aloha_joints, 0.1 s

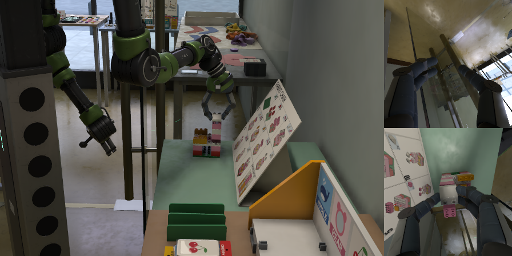R joints -24 3 91 -34 -77 -115, 497 -97 914, -3 2 -100, -78 62 4, 25, tips 0 -20 144, 12 22 146, -12 22 146. L joints -56 -14 54 -44 -100 1, 242 270 724, 43 46 -78, -19 89 42, 41, tips 0 29 145, 12 -28 147, -12 -28 147. Torso joints 785. Base. Camera -406 -1196 1436, 54 75 -37, 81 -58 2
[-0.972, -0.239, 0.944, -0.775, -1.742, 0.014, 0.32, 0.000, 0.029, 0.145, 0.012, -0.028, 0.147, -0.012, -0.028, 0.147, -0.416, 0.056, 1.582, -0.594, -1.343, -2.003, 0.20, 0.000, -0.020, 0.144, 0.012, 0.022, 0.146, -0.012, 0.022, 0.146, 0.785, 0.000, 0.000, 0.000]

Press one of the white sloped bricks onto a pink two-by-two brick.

[-0.972, -0.239, 0.944, -0.775, -1.742, 0.014, 0.32, 0.000, 0.029, 0.146, 0.012, -0.029, 0.146, -0.012, -0.029, 0.146, -0.411, 0.051, 1.587, -0.587, -1.332, -2.002, 0.08, 0.000, 0.010, 0.129, 0.012, -0.006, 0.134, -0.012, -0.007, 0.133, 0.785, 0.000, 0.000, 0.000]
